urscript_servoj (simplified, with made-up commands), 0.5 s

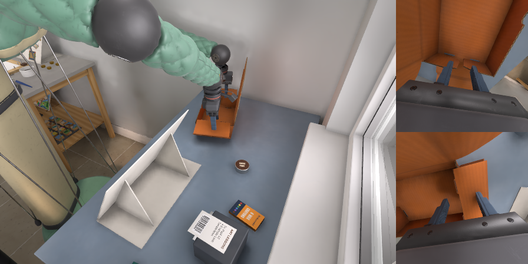R joints 75 18 -119 80 74 -55 85, 777 -20 82, 7 -2 -100, -22 -98 1, 64. L joints 42 30 -60 77 49 -81 -66, 827 206 81, 3 0 -100, -97 25 -3, 41. Torso joints 925. Base. Camera 696 -820 700, 0 77 -64, 100 -4 -4
right: servoj([1.3152, 0.3218, -2.0724, 1.4024, 1.2906, -0.9609, 1.4791])
right: rq_move(107)
left: servoj([0.7301, 0.5213, -1.0386, 1.3354, 0.8540, -1.4114, -1.1519])
left: rq_move(159)
set_torso([0.925])
set_base([0.000, 0.000, 0.0000])

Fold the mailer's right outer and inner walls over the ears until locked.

right: servoj([1.2956, 0.2779, -2.1777, 1.4325, 0.7895, -0.9466, 1.8908])
right: rq_move(205)
left: servoj([0.7310, 0.5055, -1.0413, 1.2933, 0.8620, -1.4001, -1.1736])
left: rq_move(156)
set_torso([0.923])
